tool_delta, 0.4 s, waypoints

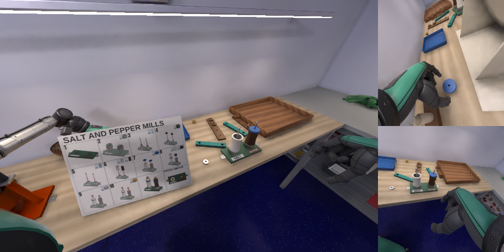R 356 297 206, -33 94 7, 22 0 98, 44, tips 15 7 124, 15 87 125, 6 44 74, -10 40 66, -21 39 59. L -390 453 428, 9 99 -14, -83 0 -56, 41, tips 15 -8 124, 15 -85 126, 6 -43 74, -10 -40 66, -22 -39 59. Base. Camera 507, -1 61 80, 100 2 0

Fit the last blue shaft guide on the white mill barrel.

R500500500500500500499t500500500i500500500m499500500r500500500l500500500 L504494535500500500501t500500500i500500500m500500500r500500500l500500500 B500500500
